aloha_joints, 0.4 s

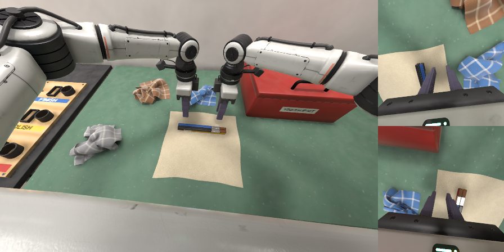R joints 89 19 -96 76 91 -84 -33, 530 -86 838, 0 0 -100, -100 1 0, 33. L joints 97 12 -109 71 103 -77 -35, 531 58 836, -1 1 -100, 100 -1 -1, 33. Torso joints 309. Base. Head 6 54. Camera 142 7 1268, 58 6 -81, 10 -99 0
[1.689, 0.215, -1.899, 1.240, 1.793, -1.338, -0.604, 0.26, 1.559, 0.336, -1.674, 1.322, 1.592, -1.463, -0.573, 0.26, 0.309, 0.000, 0.000, 0.000, 0.101, 0.949]

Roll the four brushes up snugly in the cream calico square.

[1.654, 0.202, -1.906, 1.212, 1.769, -1.314, -0.612, 0.24, 1.528, 0.325, -1.683, 1.297, 1.567, -1.435, -0.584, 0.24, 0.309, 0.000, 0.000, 0.000, 0.101, 0.949]
